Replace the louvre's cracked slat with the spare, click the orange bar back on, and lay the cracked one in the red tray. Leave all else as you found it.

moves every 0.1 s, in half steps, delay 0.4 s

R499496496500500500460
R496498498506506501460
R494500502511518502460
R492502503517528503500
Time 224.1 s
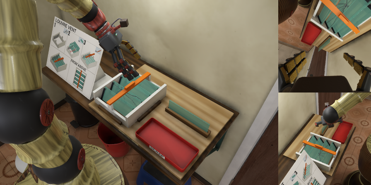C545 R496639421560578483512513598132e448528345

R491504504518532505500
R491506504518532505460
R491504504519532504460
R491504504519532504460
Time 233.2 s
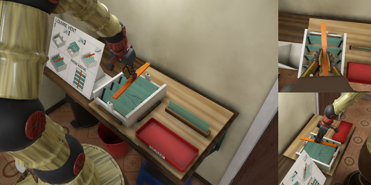C545 R491665442515595527587500450013e455533346

R558496500499460498500
R559498499500460500500
R559500499502460499500
R559500499502460499500
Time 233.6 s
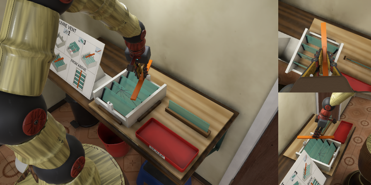C545 R503665443507595531597500477013e461534348

R559500499501460497500
R559500499501460497500
R558500500500460500500
R559498499500460500500
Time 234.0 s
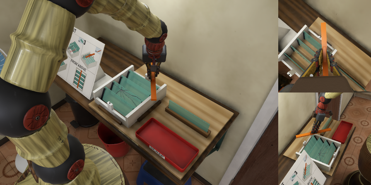C545 R516665443498595532600500505013e469537352

R560500501502460499500
R559502499501460497500
R559508499501460497500
R559516499500462500500
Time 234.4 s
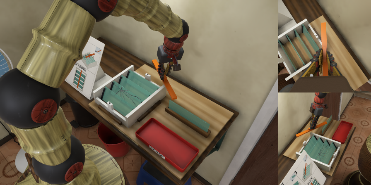C545 R528666444489595529594500534013e479541357

R558538500500462500500
R553558501502466499500
R532584498502478499500
R512598497
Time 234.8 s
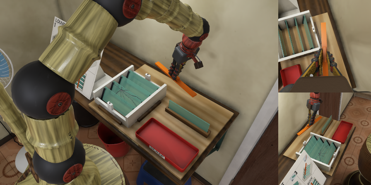C545 R541668444481595525580500560013e490548363

R498588494501498497500
R497564495
R498542497
R498530497
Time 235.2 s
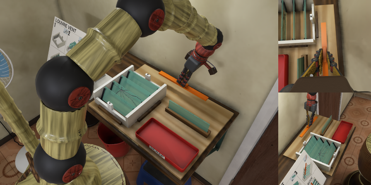C545 R549685445477595521569500573013e500560370

R499512498
hold
hold
hold
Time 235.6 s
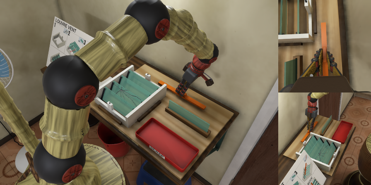C545 R549696444478595522568499573013e503565373

hold
R501498497498500501516
hold
hold
R499496496502500499500
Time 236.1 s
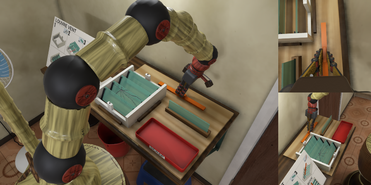C545 R549697445478595522569499573013e503565373

hold
hold
hold
R499498498
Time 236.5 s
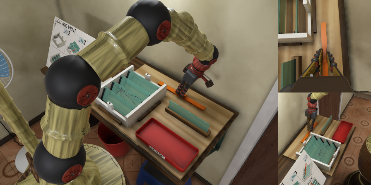C545 R549697444477595522568500573016e504566373

hold
hold
hold
hold
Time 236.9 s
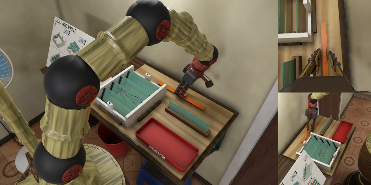C545 R549697444478595522569500573030e503566373

R499456498498500501500
R498416497497500502500
R492386498495500503500
R475390495491500508500
R446408498486498514500
R416436496481498518500
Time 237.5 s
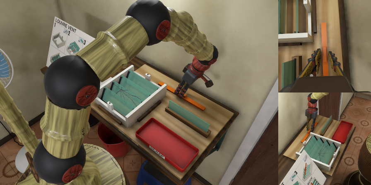C545 R549692445477595521569500573030e501562372

R394468496477500520500
R382488496476500521500
R381500495476498521500
R383500493476498521500
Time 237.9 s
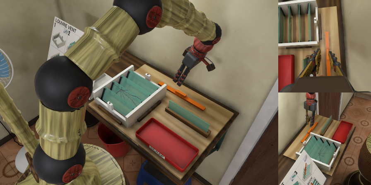C545 R541673444471595514568510573030e495554370

R389504492478500522500
R398506491482500519500
R410514487484500515500
R424520486487498513500
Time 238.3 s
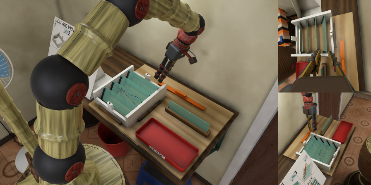C545 R517671444459591498565531569030e489553375

R447526485492500510500
R470526484496500505500
R487516487
R496504493
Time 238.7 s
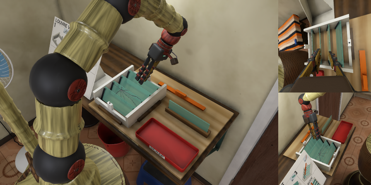C545 R497673442449585486561547564030e485555380

hold
hold
hold
hold
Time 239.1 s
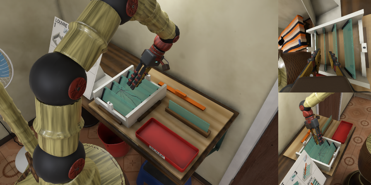C545 R492678440446583483559551563030e484556381

hold
R492518488
R484538479
R478548474
R480542477
R486530483
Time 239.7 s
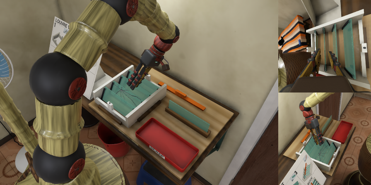C545 R491679440447583484559550563030e484556381

R492516488
hold
hold
hold
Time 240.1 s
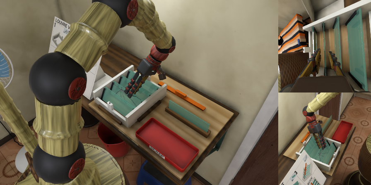C545 R487689436446583483559551563030e484559382

R499496498500500500471
hold
hold
hold
hold
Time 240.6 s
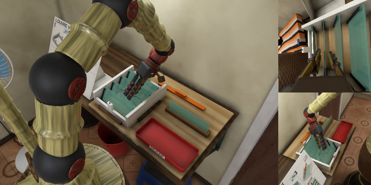C545 R487690435446583484559551563030e484559382

hold
hold
hold
hold
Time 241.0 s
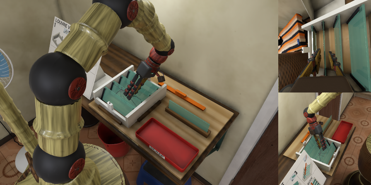C545 R487690435446583483559551563024e484559382

hold
hold
hold
hold
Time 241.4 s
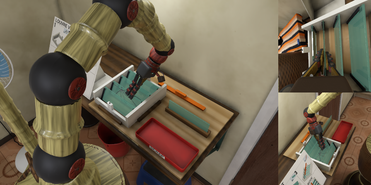C545 R487690435446583483559551563005e484559382

hold
R509476506
R517454515
R523440521
R520440520
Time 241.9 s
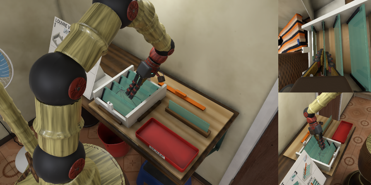C545 R487690435446583483559551563005e484559382

R520434520
R520428513
R529432478
R539446439
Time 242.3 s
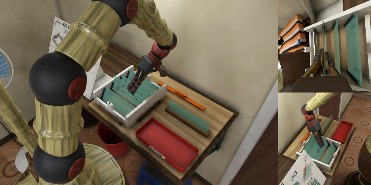C545 R491681439447583483559551563005e484556381

R549468410
R555486399500500500500
R557498398
R557500398
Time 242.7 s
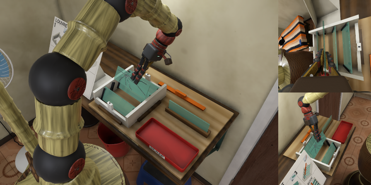C545 R496668438447583484559550563005e484551375

R556502396
R558500395
R558500395
R558500395
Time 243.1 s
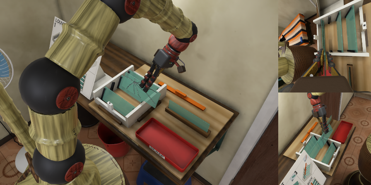C545 R507666418446583485560550563005e488547364

R559502397499500498500
R557504398
R551516406
R542528422
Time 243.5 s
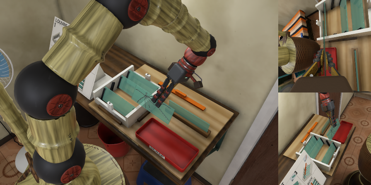C545 R519667397446583485560550563005e492545355

R527538451
R512538478
R502524492
hold
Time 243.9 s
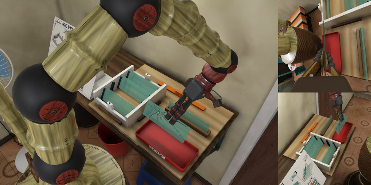C545 R531669377447583485560550562005e497546348

hold
hold
R499498498
hold
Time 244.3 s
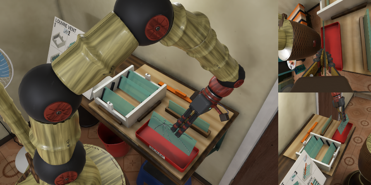C545 R534676373447583484560550562005e500548348

R498498501
R497498499
hold
hold
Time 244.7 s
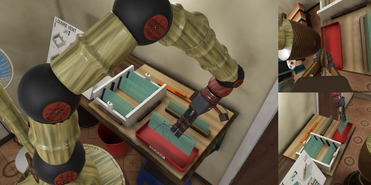C545 R534676372447583484560550562005e500548348

hold
hold
hold
hold
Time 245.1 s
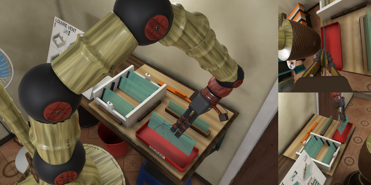C545 R533676373447583484560550562005e500548348

hold
hold
hold
R499494498
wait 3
R482526495501498502500
R467554493
R465562487501498502500
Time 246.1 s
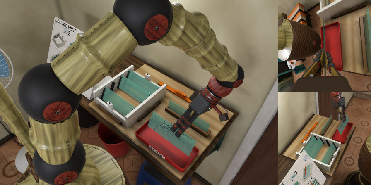C545 R533676373447583484560550562005e500548348

R477546484
R482534481
R486524486
R492512491
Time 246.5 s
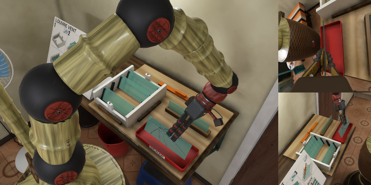C545 R529685372447583484559550563005e502551349

hold
hold
hold
R499498498500500500540
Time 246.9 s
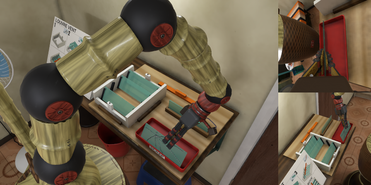C545 R526691369447583484559550564005e503553349

R499498498500500500540
R499498498500500500540
R499496498501500502540
R499496498501500502540
R499496498500500500539
R499498498
hold
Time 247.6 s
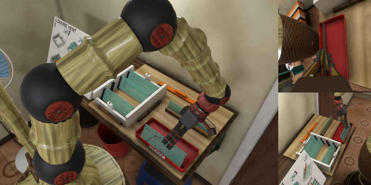C545 R526691369447583484559550563006e503553349

hold
Re496508498
hold
hold
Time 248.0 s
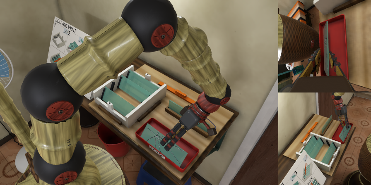C545 R526691369446583484559550563038e503553349

R500500500505500497500
R506506506514500488500
R511510509519502482500
R513510513523502477500
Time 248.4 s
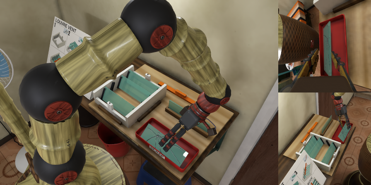C545 R526691369447583484559550563048e503554349

R512510511522500478500
R511506509516500485500
R506504506511500491500
hold
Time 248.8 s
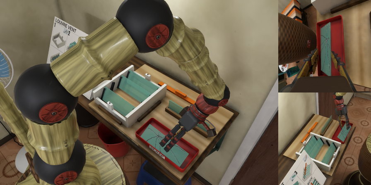C545 R528693371454588492563539567048e499551346

hold
hold
R506460508506502494500
R517422518511502491481
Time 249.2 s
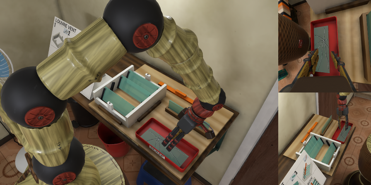C545 R530695373463593502566525571048e496549343

R531400532513500487500
R541408545513500487500
R559432564513500487500
R572460577514500488500
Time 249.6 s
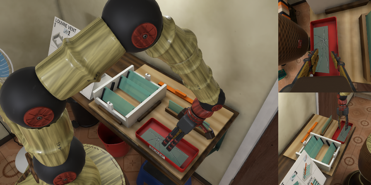C545 R531691374465594505567521571048e491545341

R577484581511500491500
R572496577511500491500
R551510555
R529520529507500496500
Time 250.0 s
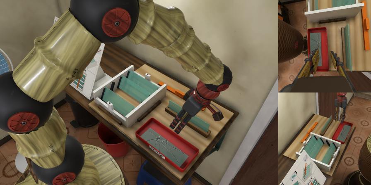C545 R540674385475596513569508572035e487541341

R510516508
hold
R499496498
hold
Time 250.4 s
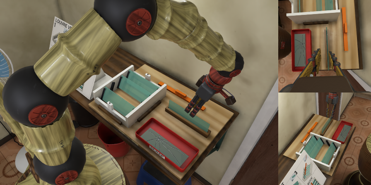C545 R554675399479596518569502573029e495546346

hold
hold
hold
R499498498
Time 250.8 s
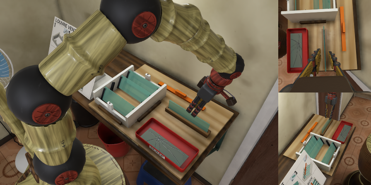C545 R554676399480596519569500573029e495546346

hold
hold
hold
hold
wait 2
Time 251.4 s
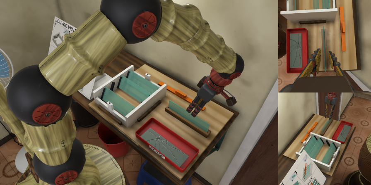C545 R554677400480596519569500573029e495546346

hold
hold
R498496497
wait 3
R499518498
R497540499
R494552499
R497546499
R496532498499500498500
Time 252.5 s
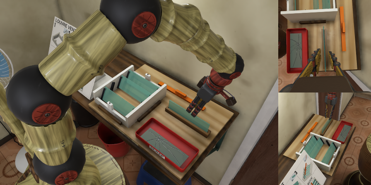C545 R554677400480596519569499573029e495547347

R496516498
hold
R498500497
hold
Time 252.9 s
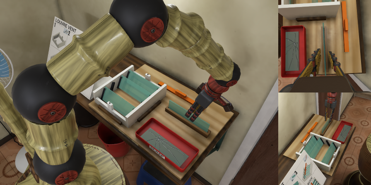C545 R554687400480596519569500573029e499551349

R501498497500500500471
hold
hold
hold
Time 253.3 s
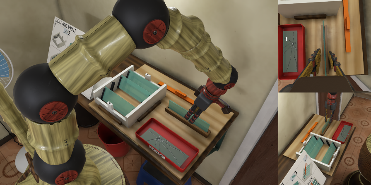C545 R554689400480596519569500573029e499551349

hold
hold
hold
hold
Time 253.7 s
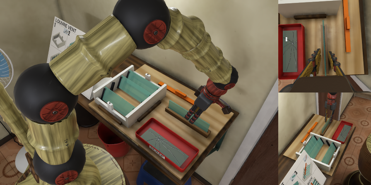C545 R554689400480596519569500573024e499551349

hold
hold
hold
hold
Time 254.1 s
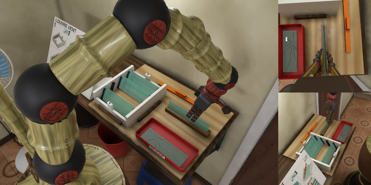C545 R554689400480596519568500573005e499551349

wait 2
R499474498
R499450498
R497422499
R494408502
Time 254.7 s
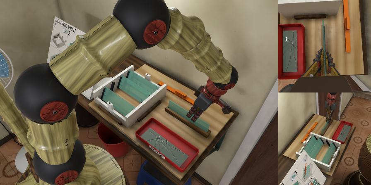C545 R554689400480596519568500573005e499551349

R482400512498500504500
R463406524494500509500
R440434544489500512500
R420466557486500514500
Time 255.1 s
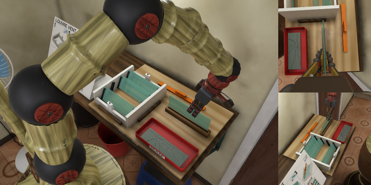C545 R553676400481596519569499573005e493545346

R409490565483500518500
R407496566483500518500
R407500566483500518500
R409500565485500517500
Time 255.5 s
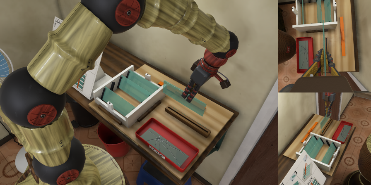C545 R542662408474596512568510572005e487540349

R409500562486500519500
R411502561486500519500
R414502559487502516500
R421504555488502515500
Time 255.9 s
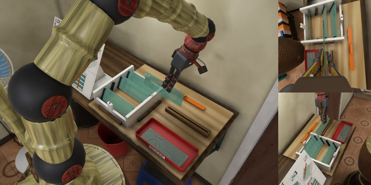C545 R523663423463593499566527570005e485543359

R429506549490500514500
R438510541490500514500
R453516531492502510500
R467520522496502508500
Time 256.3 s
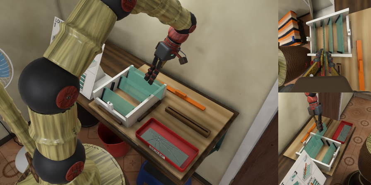C545 R506664435454588490563541566005e484547370

R482522509
R494520502
R499510498
hold
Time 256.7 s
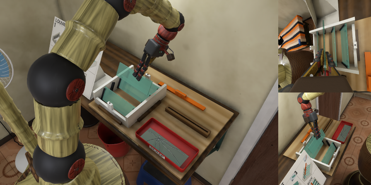C545 R495668443448584484560549563005e484552379

hold
hold
hold
hold
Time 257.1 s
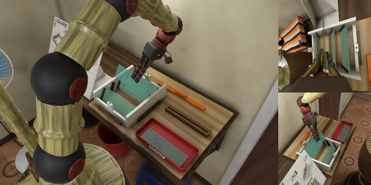C545 R495671443447583485560550563005e484554380

hold
R499498496
R500502493499498503500
R498504489498496504500
R496506491
R496506493
R496506493
R496504493
